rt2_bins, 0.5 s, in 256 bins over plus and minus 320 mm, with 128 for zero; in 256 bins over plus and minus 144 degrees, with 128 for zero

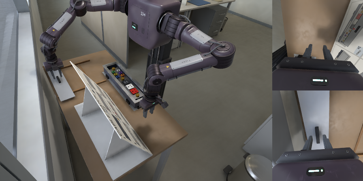R 612 -281 57, -1 0 -100, -99 10 1, 35. L 348 368 94, 0 0 -100, 100 0 0, 38. Base. Camera 815 759 830, -49 -53 -69, -77 63 6

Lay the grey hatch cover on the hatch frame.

0 128 128 119 128 128 128 173 128 128 128 128 128 128 167 128 128 128
